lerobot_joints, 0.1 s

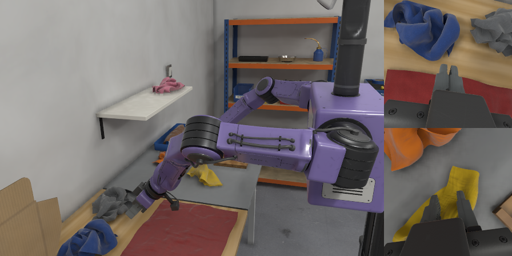R joints 92 49 36 62 71 29 -116, 615 -549 36, 43 -31 -85, -58 -82 0, 30. L joints 99 9 43 77 -114 -45 112, 671 67 115, 67 -1 -74, -1 -100 1, 5. Torso joints 836. Base. Camera 183 918 732, 28 -90 -32, -96 -29 -3
{"right_j1.pos": 91.8, "right_j2.pos": 49.2, "right_j3.pos": 35.9, "right_j4.pos": 62.1, "right_j5.pos": 70.7, "right_j6.pos": 29.3, "right_j7.pos": -115.8, "right_grip.pos": 32, "left_j1.pos": 99.4, "left_j2.pos": 8.8, "left_j3.pos": 43.5, "left_j4.pos": 77.1, "left_j5.pos": -113.7, "left_j6.pos": -45.5, "left_j7.pos": 111.6, "left_grip.pos": 5, "t1.pos": 836.0, "forward.pos": 0.0, "left.pos": 0.0, "turn_left.pos": 0.0}

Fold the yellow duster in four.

{"right_j1.pos": 98.9, "right_j2.pos": 54.2, "right_j3.pos": 34.2, "right_j4.pos": 69.4, "right_j5.pos": 65.2, "right_j6.pos": 32.5, "right_j7.pos": -115.6, "right_grip.pos": 32, "left_j1.pos": 99.7, "left_j2.pos": 8.9, "left_j3.pos": 43.6, "left_j4.pos": 77.3, "left_j5.pos": -113.4, "left_j6.pos": -45.6, "left_j7.pos": 111.5, "left_grip.pos": 8, "t1.pos": 833.9, "forward.pos": 0.0, "left.pos": 0.0, "turn_left.pos": 0.0}
